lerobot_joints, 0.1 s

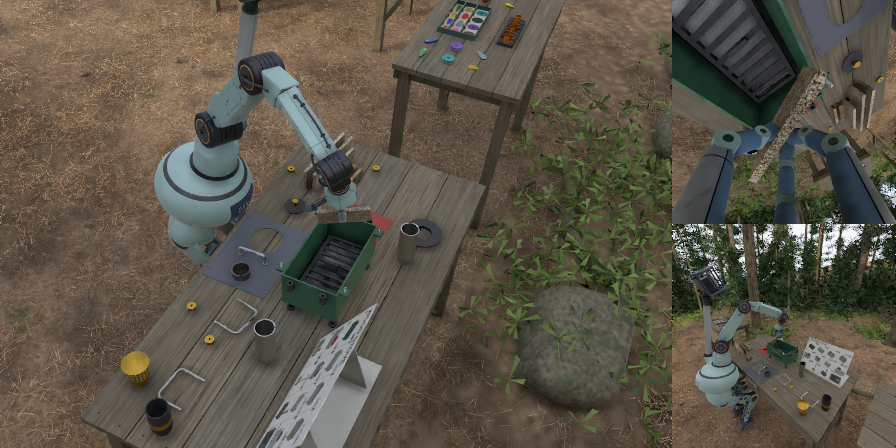R joints 27 20 82 25 82 -149, 460 -135 270, -3 39 -92, -42 83 37, 5, tips 0 -16 146, 6 6 143, -4 6 144. Torso joints 167. Base. Camera 953 -1382 1575, -27 65 -71, 90 42 5
{"j1.pos": 27.1, "j2.pos": 20.5, "j3.pos": 81.7, "j4.pos": 24.8, "j5.pos": 81.7, "j6.pos": -149.0, "grip.pos": 4, "thumb_x.pos": 0.0, "thumb_y.pos": -15.6, "thumb_z.pos": 146.1, "index_x.pos": 6.2, "index_y.pos": 6.1, "index_z.pos": 142.8, "middle_x.pos": -3.9, "middle_y.pos": 6.0, "middle_z.pos": 144.3, "t1.pos": 167.0, "forward.pos": 0.0, "left.pos": 0.0, "turn_left.pos": 0.0}

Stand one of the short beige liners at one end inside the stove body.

{"j1.pos": 26.0, "j2.pos": 19.3, "j3.pos": 85.0, "j4.pos": 23.5, "j5.pos": 76.6, "j6.pos": -148.7, "grip.pos": 19, "thumb_x.pos": 0.0, "thumb_y.pos": 13.9, "thumb_z.pos": 127.1, "index_x.pos": -20.0, "index_y.pos": -11.9, "index_z.pos": 117.6, "middle_x.pos": 24.1, "middle_y.pos": -14.6, "middle_z.pos": 115.9, "t1.pos": 167.1, "forward.pos": 0.0, "left.pos": -0.1, "turn_left.pos": 0.0}
